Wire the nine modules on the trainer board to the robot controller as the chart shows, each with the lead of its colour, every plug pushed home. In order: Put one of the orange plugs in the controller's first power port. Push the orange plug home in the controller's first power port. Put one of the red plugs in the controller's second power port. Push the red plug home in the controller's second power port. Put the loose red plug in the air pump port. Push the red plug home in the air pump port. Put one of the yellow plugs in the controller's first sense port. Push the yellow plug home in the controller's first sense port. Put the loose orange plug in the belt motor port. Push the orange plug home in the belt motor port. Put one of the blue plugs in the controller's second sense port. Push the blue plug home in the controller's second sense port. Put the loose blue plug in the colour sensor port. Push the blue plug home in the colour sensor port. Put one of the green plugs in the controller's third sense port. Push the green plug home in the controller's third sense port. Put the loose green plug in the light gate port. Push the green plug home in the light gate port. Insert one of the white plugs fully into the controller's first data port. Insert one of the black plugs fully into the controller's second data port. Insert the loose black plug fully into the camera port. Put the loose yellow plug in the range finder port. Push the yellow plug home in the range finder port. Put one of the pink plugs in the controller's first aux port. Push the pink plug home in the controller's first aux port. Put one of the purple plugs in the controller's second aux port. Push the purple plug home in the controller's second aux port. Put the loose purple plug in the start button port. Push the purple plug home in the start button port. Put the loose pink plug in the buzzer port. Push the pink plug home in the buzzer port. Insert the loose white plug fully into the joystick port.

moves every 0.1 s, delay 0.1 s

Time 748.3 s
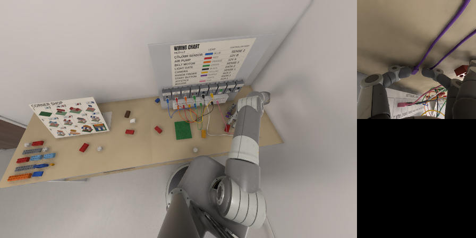C562 R613729385448586504478492403023t500476657i530625657m500522660r470625657e584619328 E533562

R499502500500500501500
hold
hold
Rt500505501m500496500
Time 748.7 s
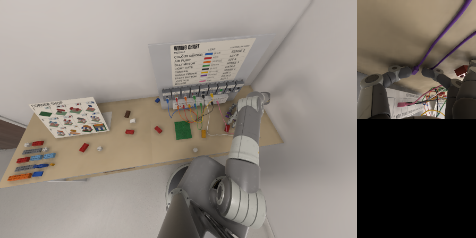C562 R612729386448585505478492403022t500476657i530625657m500522660r470625657e584619328 E533562

Rt500506501m500495500
Rm500495500
Rt500503500m500495500
Rt500502500m500495500
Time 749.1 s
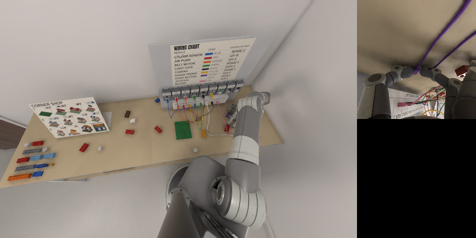C562 R612729386448585505478492403012t500482658i530625657m500517660r470625657e584619328 E533562

Rt500498500m500499500
Rt500504497i500497503m500491495r500497503
Rt500510493i500494505m500482488r500493506
Rt500515491i500493506m500476484r500493506
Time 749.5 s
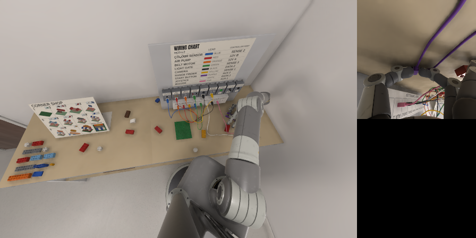C562 R612729386448585504478492403008t500482657i530624657m500513659r470624658e584619328 E533562

Ri500492506m500479487r500492506
Rt500516491i500493506m500477486r500492506
Rt500516491i500492506r500492506
Rt500516491r500492505
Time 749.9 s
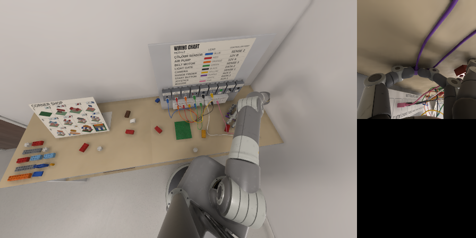C562 R612729385448585504478491403006t500483657i530622659m500513658r470613666e584620328 E533562

Ri500492506m500476485r500492505
Rr500493504
R500499500i500492506r500492504
R500496500
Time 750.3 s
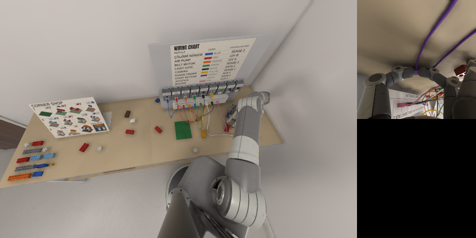C562 R612729385448585503478490403006t500483657i530620661m500513659r470604672e584620328 E533562

R500492501t500516490i500492506r500494503e495494502
R500488501i500492506r500494503
R500485500t500515491i500492505m500478486
R500482500t500512493i500492505m500482490r500495502
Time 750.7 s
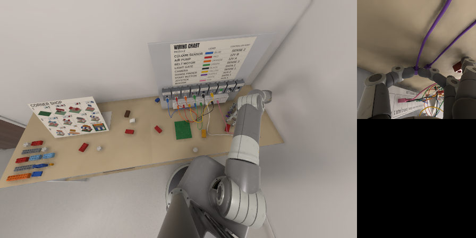C562 R612724385448585504478492403006t500483657i530611668m500513659r470596676e582616328 E533562

R500484500t500508495i500492505m500488494r500495502
R500486500t500507496i500492505m500489495r500497501
R500492500i500491504r500499500
Ri500494503r500502499
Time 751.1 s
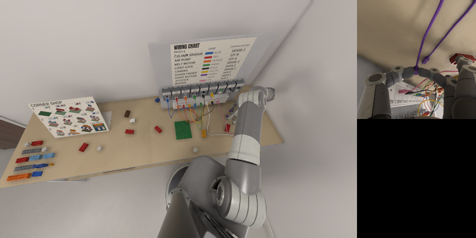C562 R612717385448585505478492403007t500483657i530601674m500513659r470591678e581610329 E533562

R500500500
Ri500497501
Ri500508496r500508496
Ri500516491r500516491
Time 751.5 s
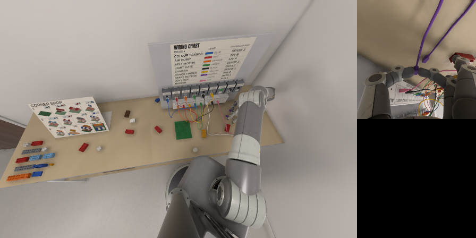C562 R612717385448585504478492403007t500483657i530595676m500513659r470593677e581610329 E533562

Ri500516491r500516491
Ri500515489r500516490
Ri500515489r500514490
Ri500513489r500512492
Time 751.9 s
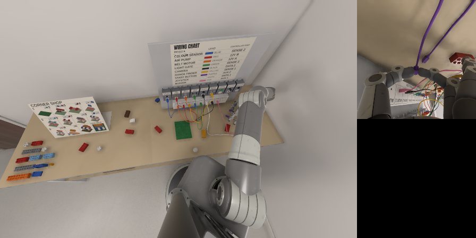C562 R612717385448585504478492403007t500483657i530615664m500513659r470613666e581610329 E533562

Rr500508494
Rr500507495
hold
hold
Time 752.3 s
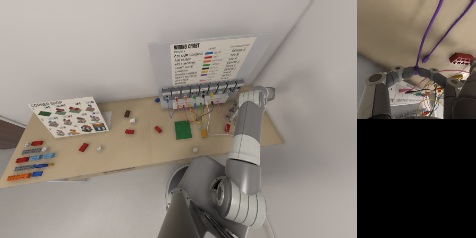C562 R612717385448585504478492403007t500483657i530626656m500513659r470623659e581610329 E533562

R500490500
R500478500501501502500
R500461500502503508500
R499446500503505513500
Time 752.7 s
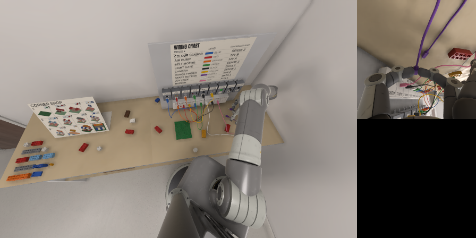C562 R612710385445584506477492403007t500483657i530626655m500513659r470625657e581606329 E533562

R498431500505509519500
R496422500508513525500
R495419501510516527500e530456472
R495418501511517527500e522455471
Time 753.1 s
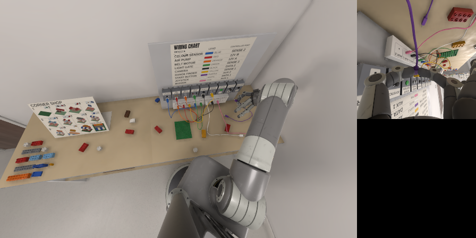C562 R610680386426563524463493407007t500483657i530626655m500513659r470625657e591589321 E533562

R493418501513517525500
R492418501513518523500
R493417501511518518500
R493418501509517512500e482447468
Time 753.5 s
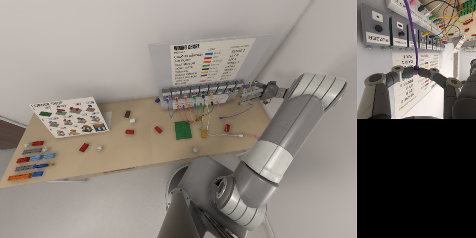C562 R607644388421529555441492420007t500483657i530626655m500513659r470625657e596568307 E533562

R492419502506516507500e468447470
R492421502503515503500e462449467
R495423501502515501500e461453462
R499426500501515501500e462460460
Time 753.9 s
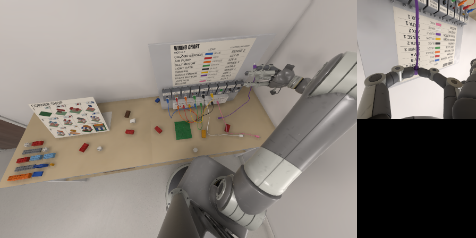C562 R604608389436519574424492436007t500483657i530626655m500513659r470625657e583544293 E533562

R506438499501513501500
R513454498501510500500
R523473496500508500500
R531488494500506500500
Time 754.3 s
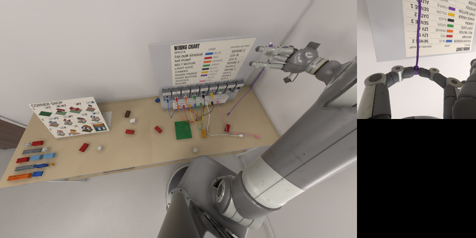C562 R609584389451518585413492451007t500483657i530626655m500513659r470625657e571530278 E533562

R537496493501504500500
R541499493501503500500
R544501492500504501500
R545500491500504500500
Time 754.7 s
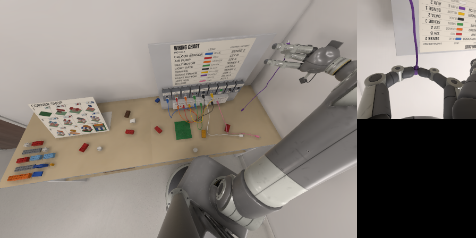C562 R626582385456518588410492457007t500483657i530626655m500513659r470625657e576532278 E533562

R544500491501504500500
R545500492501505500500
R545500492500505500500
R544501491500504500500e521514506
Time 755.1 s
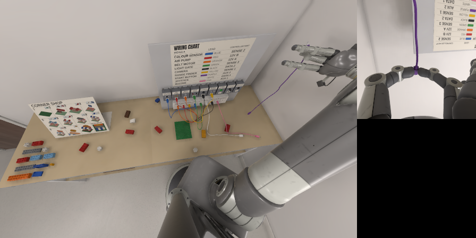C562 R646582382462517591408492463007t500483657i530626655m500513659r470625657e586537280 E533562

R540507492498504499500
R536516493496504498500
R525531495492503498500
R514544497489502497500
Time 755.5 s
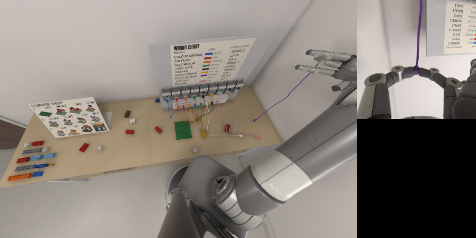C562 R663588378467523592406492468007t500483657i530626655m500513659r470625657e595544283 E533562

R498556501486500496500
R484564503484500495500
R472567504482500495500e474504527
R462567505481499495500e466504530
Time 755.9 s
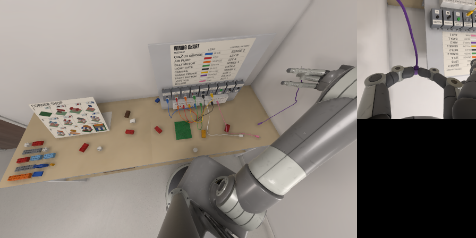C562 R660614378469544585405491470007t500483657i530626655m500513659r470625657e595549290 E533562

R456567506479499494500
R455567506479499494500
R456566506481499495500
R456567506483499496500
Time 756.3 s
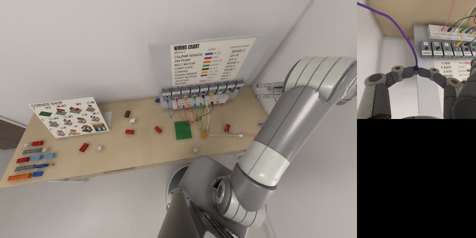C562 R642644381472568568405490471007t500483657i530626655m500513659r470625657e581551303 E533562

R456567507487500497500e466520529
R456567506491500497500e468524528
R455567506492500498500
R456566506493500499500
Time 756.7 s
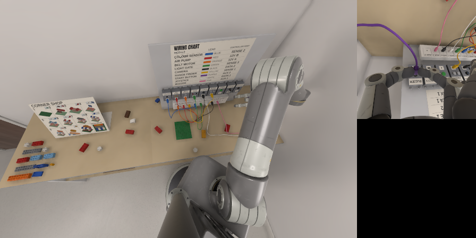C562 R623675383475580554405489472007t500483657i530626655m500513659r470625657e567560315 E533562

R459563507494500499500
R463557509495500499500e477532520
R469547512496500499500e480530517
R475538516
